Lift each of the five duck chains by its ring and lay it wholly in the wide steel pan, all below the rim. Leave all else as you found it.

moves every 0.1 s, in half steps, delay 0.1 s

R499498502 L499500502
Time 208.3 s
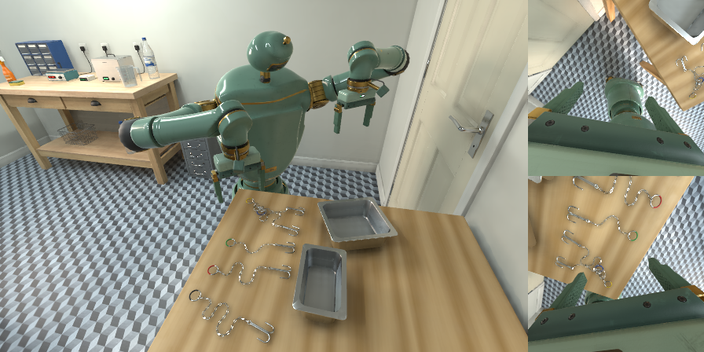C534 R479611389500600501408500461110e411569408 L570591449500600499408500462110e618551502

R500500500
R500502500e499498502 L500500500e500498500
Re499494504 Le500494500
Re500490506 Le499490502
Re500488506 Le501488502
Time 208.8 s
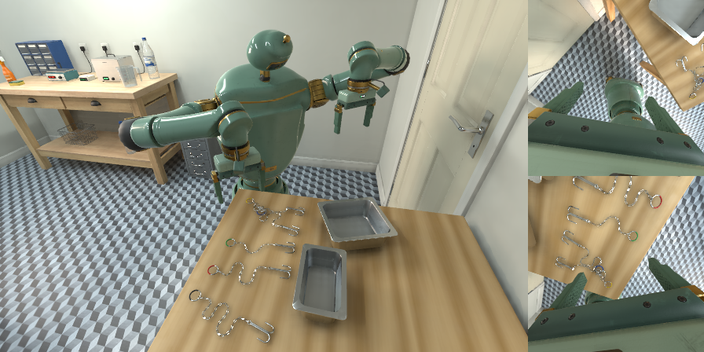C534 R479611389500600501408500461110e411568409 L571591449501600500408500461110e618549502

Re500486508 L499502502e501486504
R500502500e500486508 Le501486504
Re500484508 Le499484504
Re500484508 Le499484504
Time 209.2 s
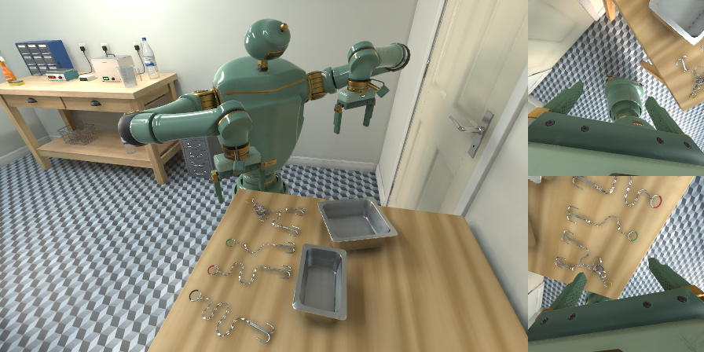C534 R479612389500600501408500461110e411564410 L571591449501600500408500461110e618546503

R500498500e500484508 Le499484504
Re500484508 L499498502e499486504
R499498502e500484508 Le499486504
R499496502e500486508 L499496502e499488504
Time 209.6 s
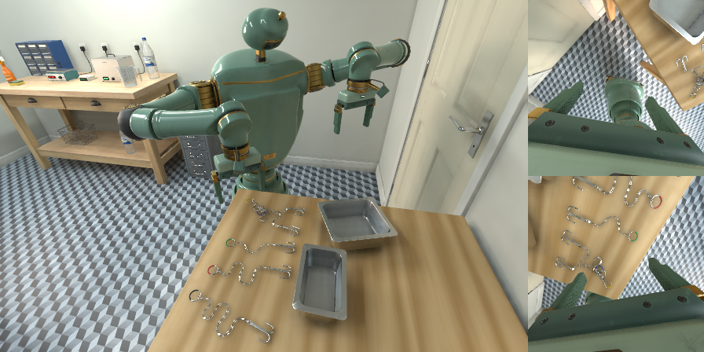C534 R479612389500600501408500461110e411561412 L571591449501600500408500461110e618543504

Re500490506 Le499492504
hold
hold
hold
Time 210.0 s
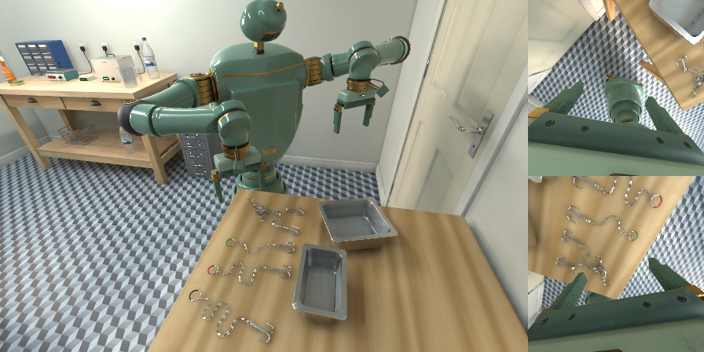C534 R479612389500600501408500461110e411560413 L571591450501600500408500461110e618542504

hold
hold
hold
R503504505497494497460
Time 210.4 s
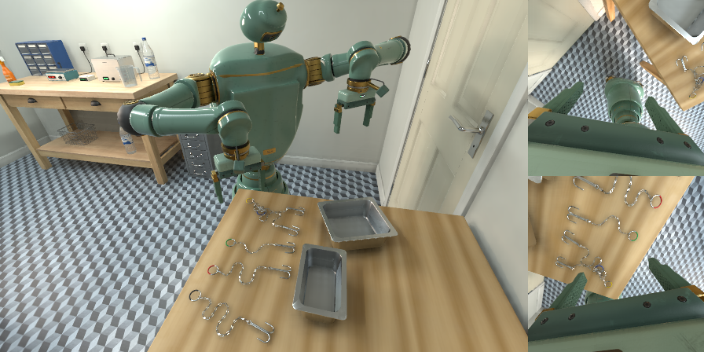C534 R479611389500600501408500461110e411560413 L571591450501600500408500461110e618542504

R507512512496488493460
R513522522493482488460
R517530528488474484460
R519534530484470481460
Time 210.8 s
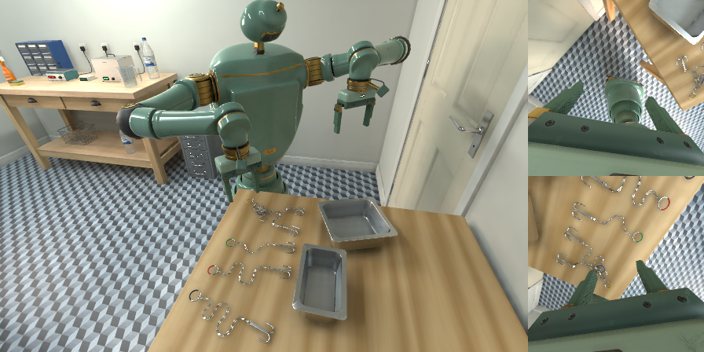C534 R481615393507600497413504451051e407565414 L571591449501600500408500461110e618541504

R519536530484470481473
R517538530484472483500
R517540530482472483500
R517540528481470484500
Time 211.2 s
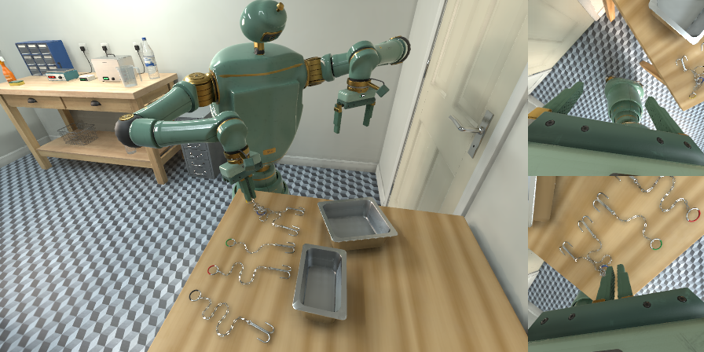C534 R485623399521597487427507432007e402573418 L571591449501600500408500461110e618541504

R518540526481472484500
R516540525479474486500
R514536523481476486500
R510526517486482490500
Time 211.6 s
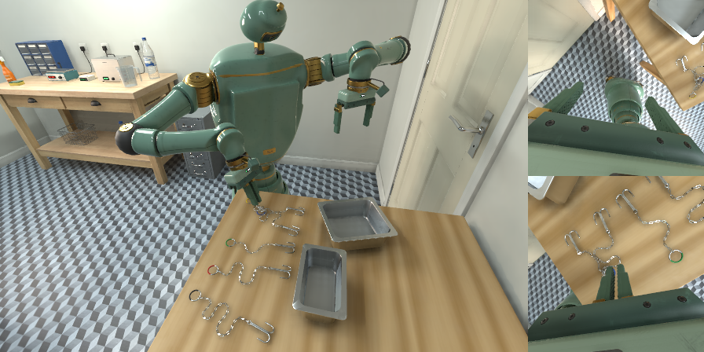C534 R489631404534592480441504419007e398580421 L571591449501600500408500461110e618541504

R507518512490488493500
hold
R499500502498498499500
hold
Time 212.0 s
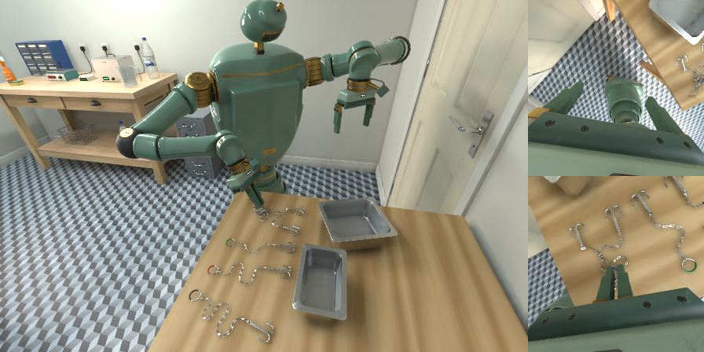C534 R490635406541588476450500413007e396583423 L571591449501600500408500461110e618541504

hold
R500514500500496500500
R499528498500492500500
R499534498500494500500
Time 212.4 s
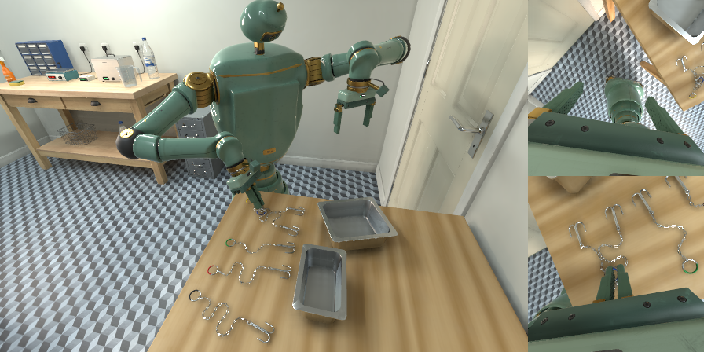C534 R490638406541588477452500412007e396584423 L571591450501600500408500461110e618541504

R500534500500496500500
R499528502
R499520502
hold
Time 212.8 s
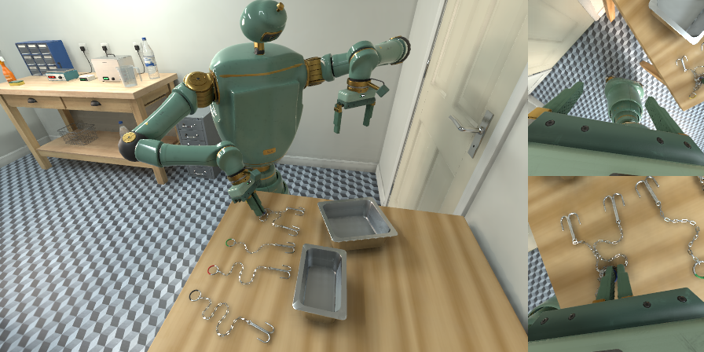C534 R490644406542588478454500411007e396587425 L571591449501600500408500461110e618541504

hold
R500500500500500500493
hold
hold
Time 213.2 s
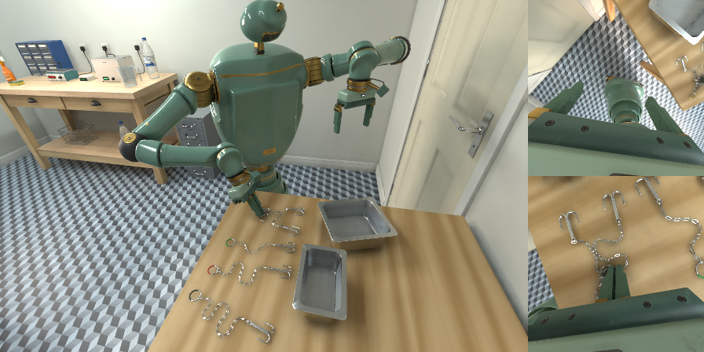C534 R490645406542588478454500411002e396587425 L571591450501600500408500461110e618541504

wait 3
R496496499
R491490495
R485484487
R477482477
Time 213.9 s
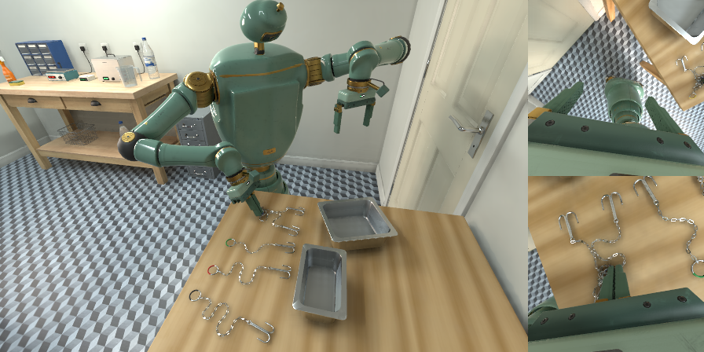C534 R488643405542588478454500411002e394586425 L571591449501600500408500461110e618541504

R473482472
R471480471
R470478473
R472478474
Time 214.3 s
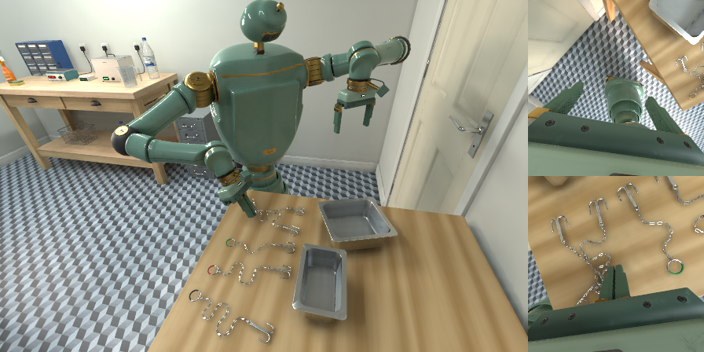C534 R482639398542588478454500411002e390582427 L571591449501600500408500461110e618541504

R475480477
R479482480
R483486485
R490490491
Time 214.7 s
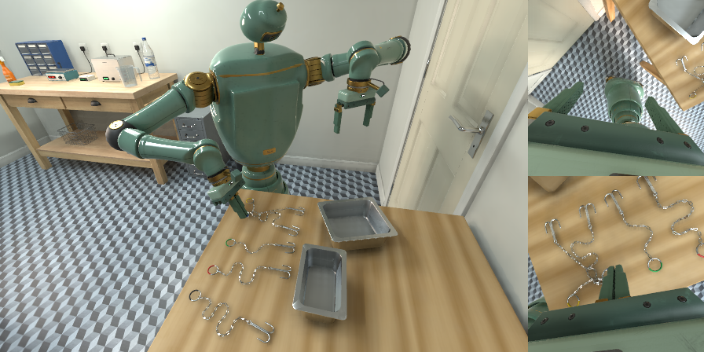C534 R477636394542588478454500411002e387579429 L571591449501600500408500461110e618541504

hold
hold
hold
hold
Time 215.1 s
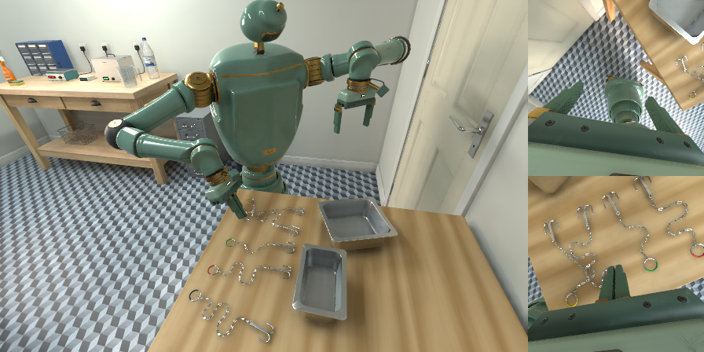C534 R477635393542588478454500411002e386578429 L571591449501600500408500461110e618541504

hold
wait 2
R504488507501496502500
R513474514504494507500
R523456523506490514500
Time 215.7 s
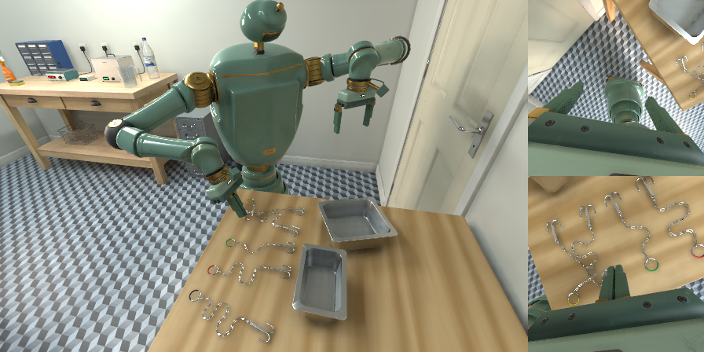C534 R478633395540590481456500410002e388578428 L570591449501600500408500461110e618541504

R531446531507486519500
R536446541507484519500
R540454551507484519500
R544470560505482514500
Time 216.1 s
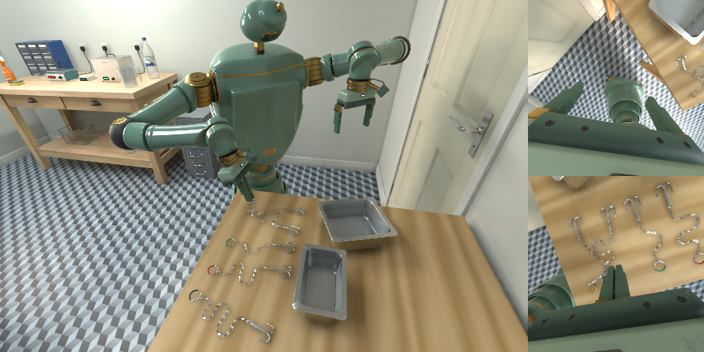C534 R486622403529595490467500406002e398573419 L571591449501600500408500461110e618541504

R546488567503480511500
R543508568502480507500
R541522563501482502500
R534544551500482494500
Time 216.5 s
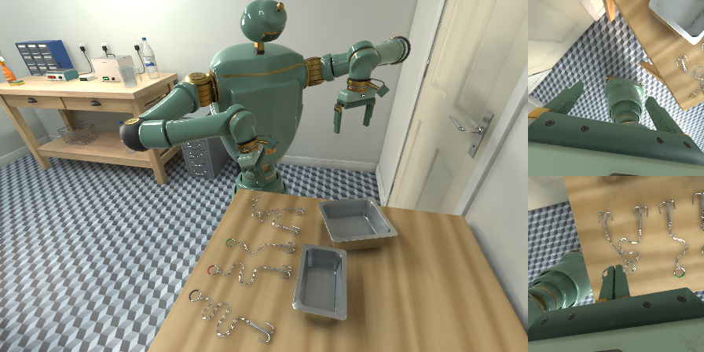C534 R496623417525597495481500402001e410574414 L571591449501600500408500461110e618541504

R525560536498482485500
R522568512497484481500
R521566491498488479500
R517558484499492481500
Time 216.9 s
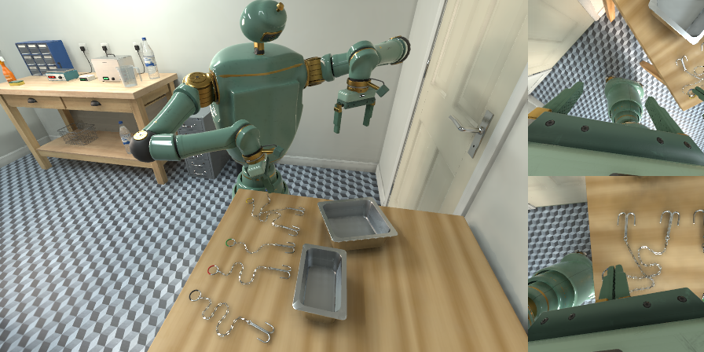C534 R501636421538593497492500400001e409586418 L571591449501600500408500461110e618541504

R511546482498496483500
R506532487499498489500
R500520494499500496514
R501510498499500498500
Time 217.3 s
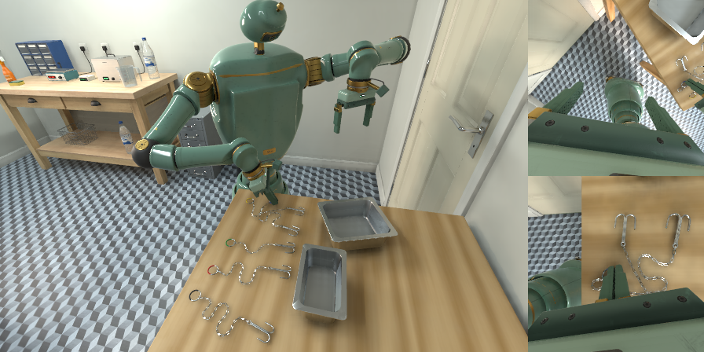C534 R503644418545589498495500400015e406591421 L571591449501600500408500461110e618541504

hold
hold
R498498499
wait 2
R490488506500498500500
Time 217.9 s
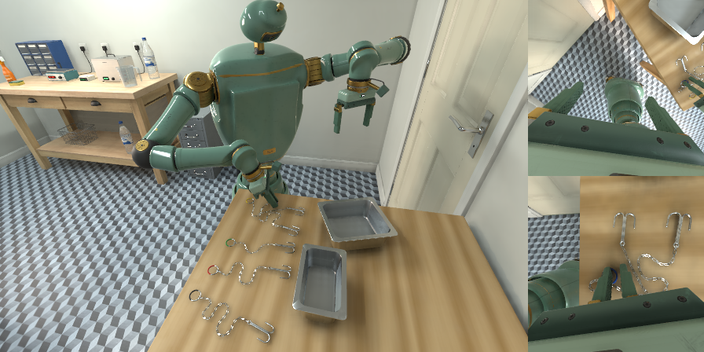C534 R503645418545589497495500400015e406592421 L571591449501600500408500461110e618541504

R478476511500494500500
R473470513502482501500
R471472515502470501500
R469474516502464501500
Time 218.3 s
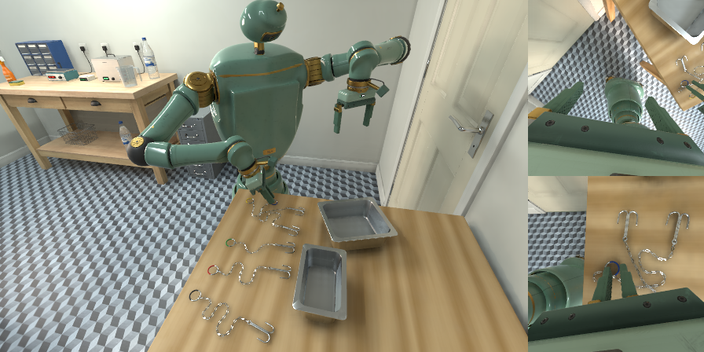C534 R499640420545589502504500400015e401587422 L571591450501600500408500461110e618541504

R467476516502462499500
R464480517503462497500
R462486518503462497500
R462492518504464495500
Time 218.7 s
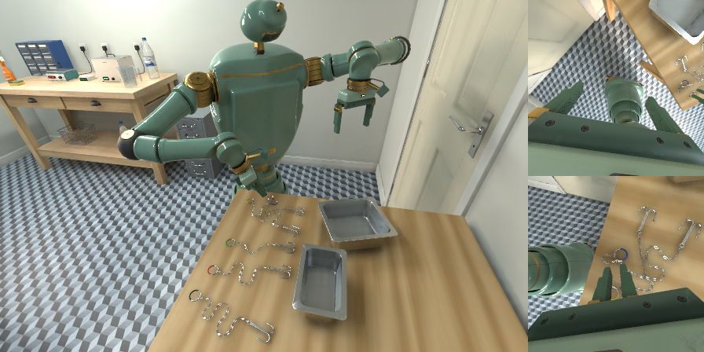C534 R491635424544588516532501405015e394583424 L571591449501600500408500461110e618541504

R462496517504464493500
R462502517504464493500
R465506515504468493500
R473506513502476492500
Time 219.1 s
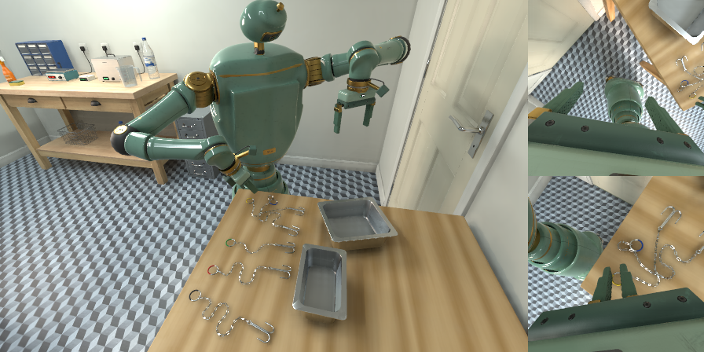C534 R483635427543585530556501417015e389582428 L571591449501600500408500461110e618541504

R483504508502484494500
R493502504
hold
hold
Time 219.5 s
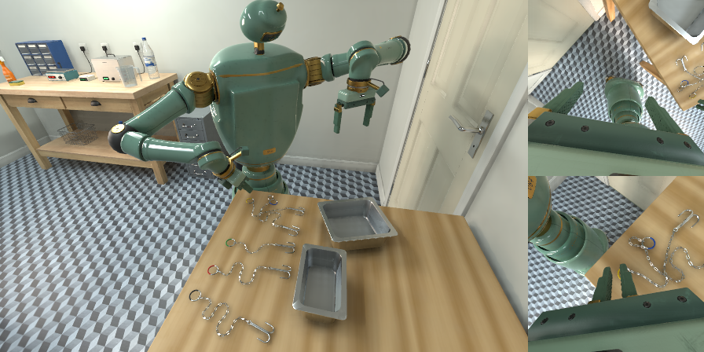C534 R480636429542583535564500423015e387582429 L571591450501600500408500461110e618541504

R498512501
R496526501
R496532499
R498534499
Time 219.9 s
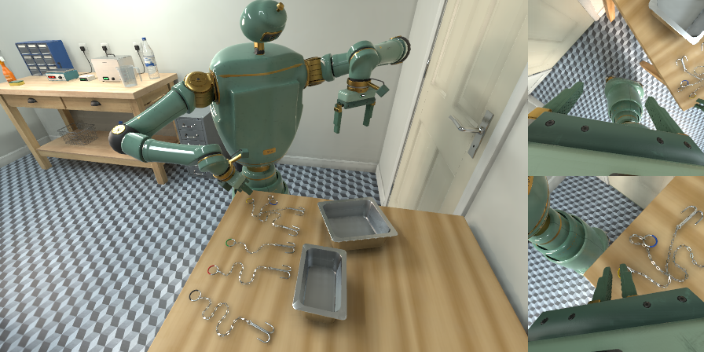C534 R479639429542584535564500423015e387584430 L571591449501600500408500461110e618541504

R500528500
R500518500
R499508502
Re503494497
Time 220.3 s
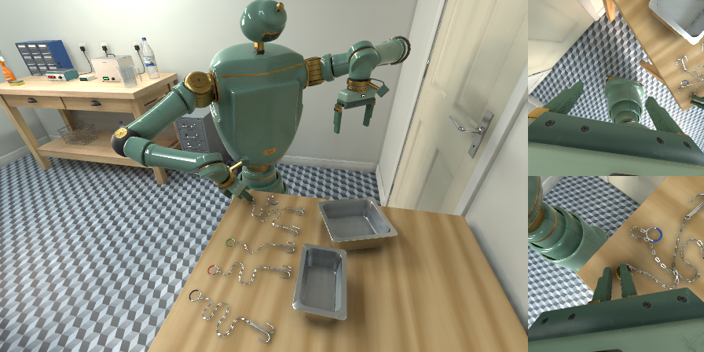C534 R479645429542584535564500423015e388586430 L571591449501600500408500461110e618541504

R499502502
R499502502500500500485
hold
hold
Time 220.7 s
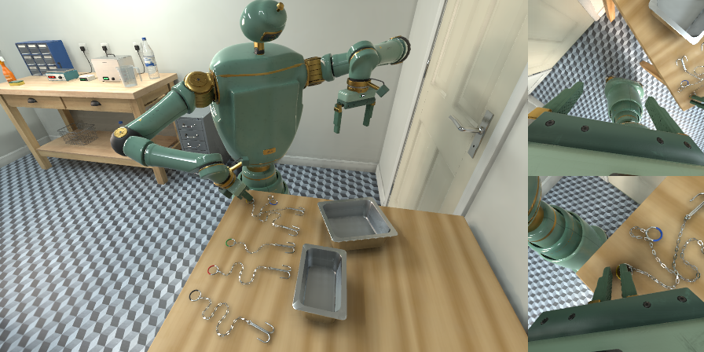C534 R479645429542584535564500423008e388585430 L571591450501600500408500461110e618541504

hold
hold
hold
R502488499
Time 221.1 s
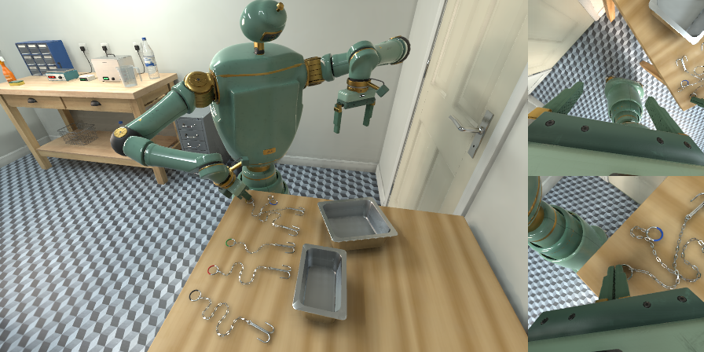C534 R479645429542584535564500423001e388585430 L571591450501600500408500461110e618541504

R507470498
R525444492
R543426487498500501500
R557420483498502501500
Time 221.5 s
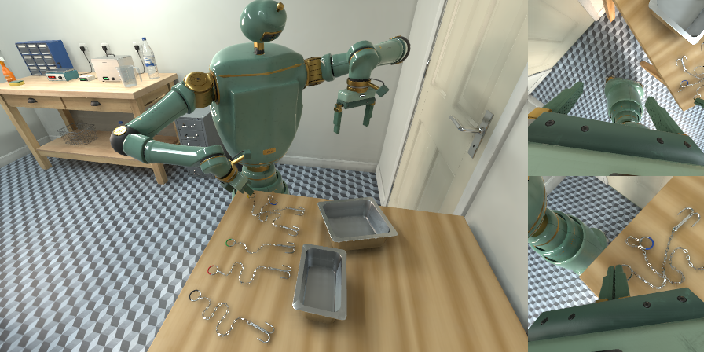C534 R483636427542584535564500423001e389583428 L570591450501600500408500461110e618541504

R566422479 L500500500
R569422477498502499500
R569422476
R569422477498504499500
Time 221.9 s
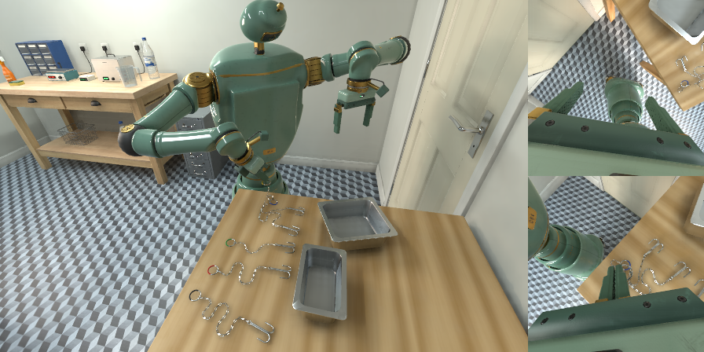C534 R497619422542585533563499422001e401579419 L571591449501600500408500461110e618541504

R569422477496504499500
R564418478
R559414481498502499500
R550408485498504499500
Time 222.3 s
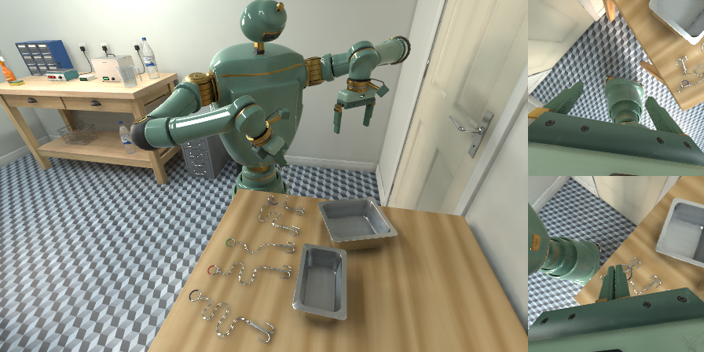C534 R513599416543585530561497421001e420568411 L571591449501600500408500461110e618541504

R541404488496504499500
R529400492
R520398495498502499500
R511398499498502499500
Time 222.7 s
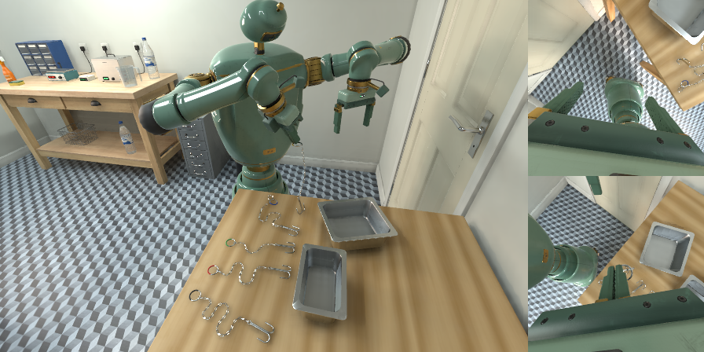C534 R520578414543586528560496420001e429555409 L571591449501600500408500461110e618541504

R509400498496504499500
R520414489494508500500
R537432477491510504500
R551456466489512503500
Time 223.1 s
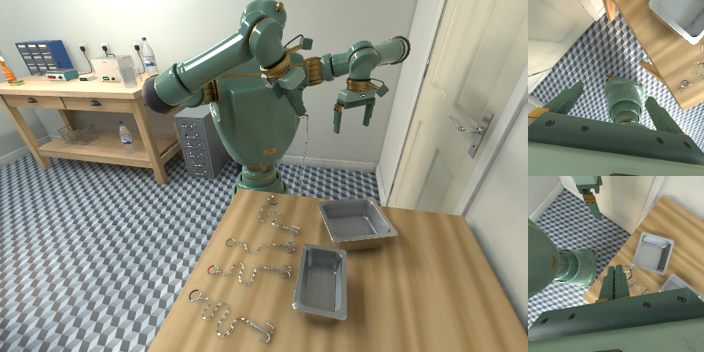C534 R525559411543587522556493417001e437541411 L570591449501600500408501461110e618541504

R556474462487512503500
R555488459487512503500
R555498457489512503500
R557500458489512501500
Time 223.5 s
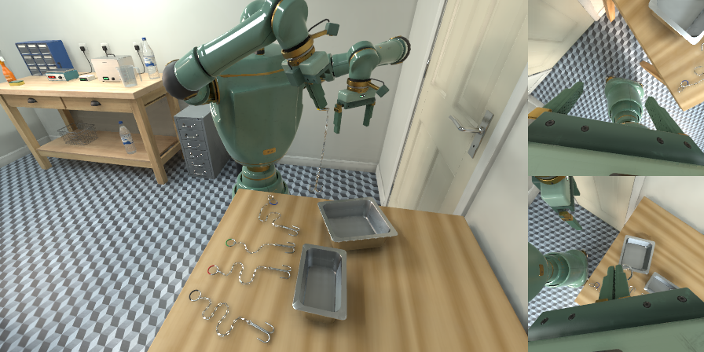C534 R537556402542590511549488413001e451536414 L571591449501600500408500461110e618541504

R557502460487512501500
R552502463487512501500
R545502467487510501500
R527502478492506500500
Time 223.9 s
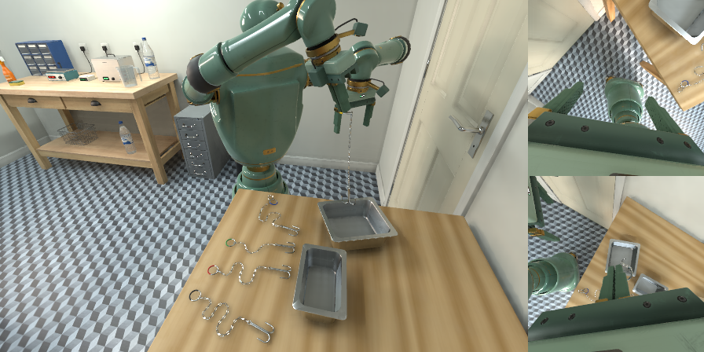C534 R548556393541591501542482411001e464535419 L571591449501600500408500461110e618541504

R508502492496504499500
hold
hold
hold
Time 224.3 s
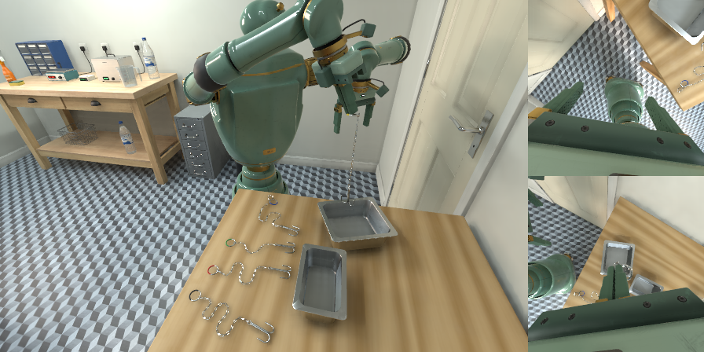C534 R549556392542591499540481411001e465535419 L570591449501600500408500461110e618541504

hold
hold
hold
hold
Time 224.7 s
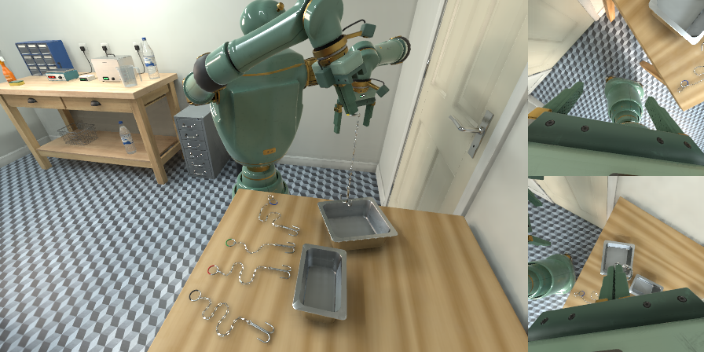C534 R549557392542591499541480411001e465535419 L571591449501600500408500461110e618541504

hold
hold
R499498502
hold
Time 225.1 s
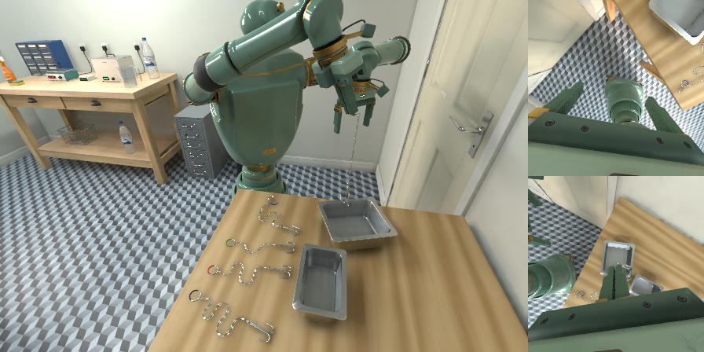C534 R549557392542591499541480411001e465535419 L571591449501600500408500461110e618541504

hold
hold
hold
hold
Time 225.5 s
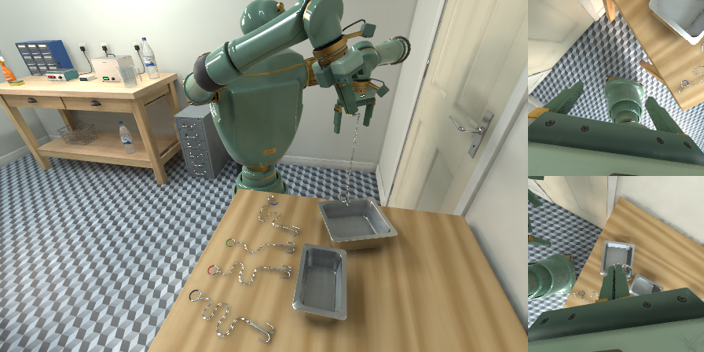C534 R549557392542591499541480411001e465535419 L571591449501600500408500461110e618541504

hold
R499526502499500502500e491508493
R498558501e482522483
R496582499501502504500
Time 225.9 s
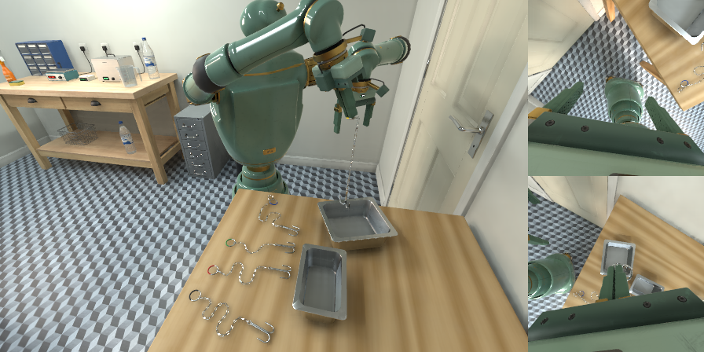C534 R549563393541591499541481411001e463537418 L571591450501600500408500461110e618541504

R501588498500502506500
R512570501
R522548504501500504500
R536538506500502506500
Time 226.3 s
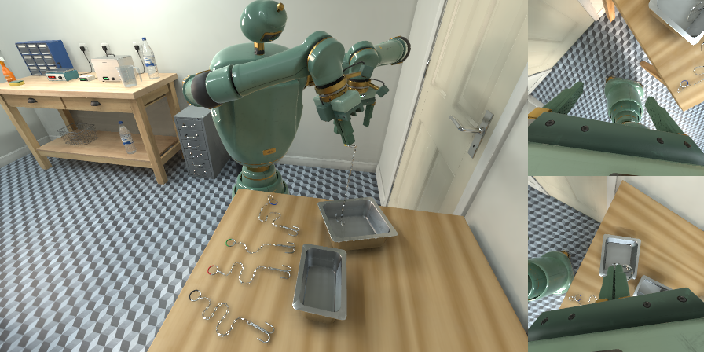C534 R551578393537593499541483410001e465545416 L571591449501600500408500461110e618541504

R546538507498502506500
R550546508498502506500
R546554505498502506500
R536570504499502504500
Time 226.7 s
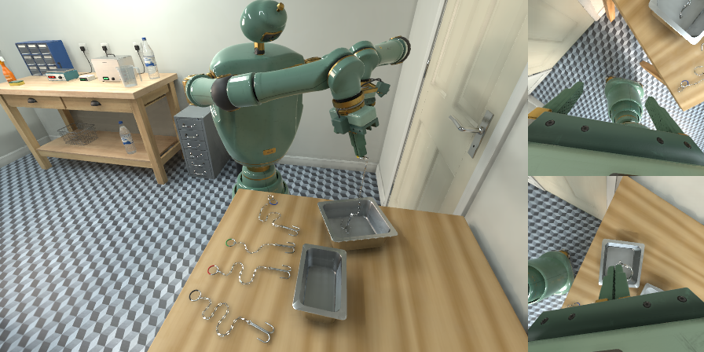C534 R562589394532595498540485410001e478549421 L571591449501600500408500461110e618541504

R525586501499502504500
R509588496499502504500
R500584494498502506500
R496582491498502506500
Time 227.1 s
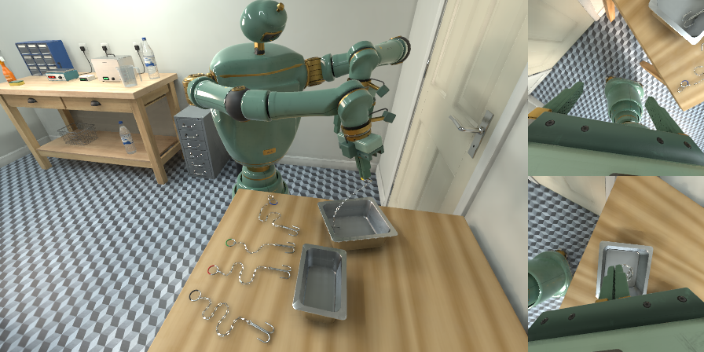C534 R565608393529596498540486409001e482559423 L571591449501600500408500461110e618541504

R497582487499502504500e516536511
R498582485501502504500e522536519
R497582489500502506500e526538526
R498582493498502506500
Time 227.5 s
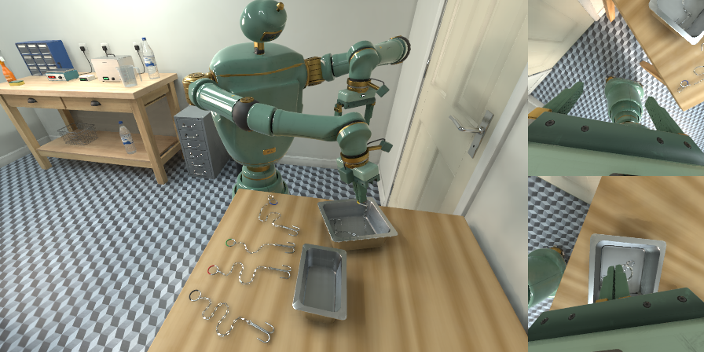C534 R564627391524597498539488409001e487568427 L571591449501600500408500461110e618541504

R497576497499502504500
R498564499
R498546499498500501514
R500522500
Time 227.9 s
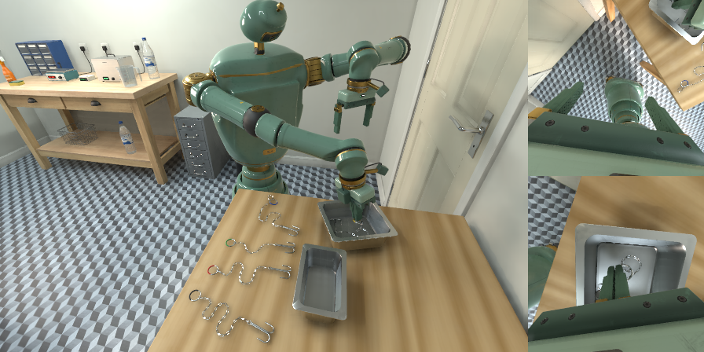C534 R563641390522597498539489409015e493575433 L571591449501600500408500461110e618541504

R500506500
hold
hold
hold
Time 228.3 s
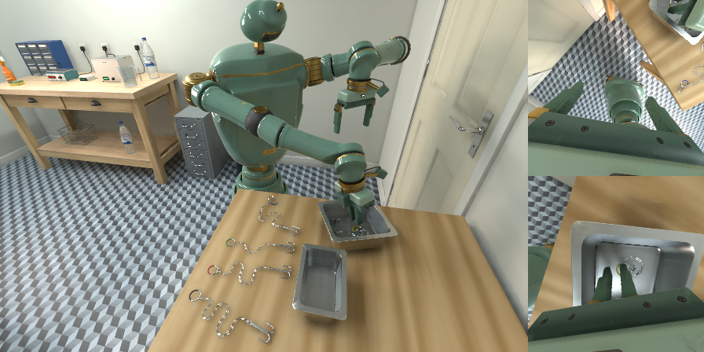C534 R563642390522597497539488409015e494575434 L571591449501600500408500461110e618541504

hold
hold
R498496501
hold
hold
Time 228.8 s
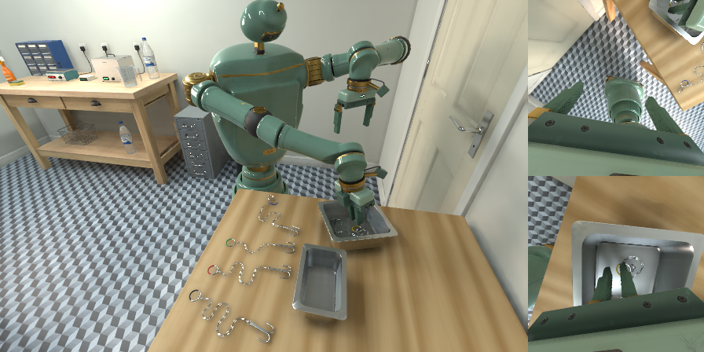C534 R563641390522597497539488409015e493575433 L571591449501600500408500461110e618541504

hold
R499482502
R495460503
R488432505502500499500
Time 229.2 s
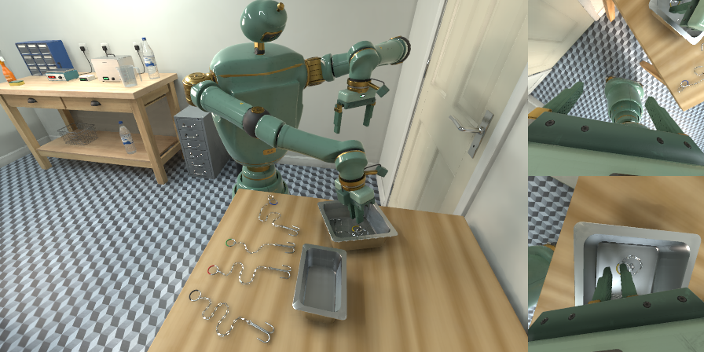C534 R563637390522597497539488409015e490573430 L571591449501600500408500461110e618541504

R481414509504498499500
R459420520507496496500e421458441
R437440532510496494500e394466433
R416468541510496493500
